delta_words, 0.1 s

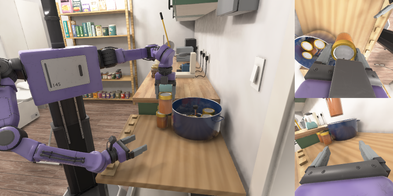R -66 497 686, 81 0 58, 58 0 -81, 92. L 77 316 814, 0 100 0, -97 0 23, 72. Base. Camera 586, -2 36 93, 100 5 0

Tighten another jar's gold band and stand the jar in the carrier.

R right 0 L right 40 up 9 away 36 ccw 31 close 10 B500500500
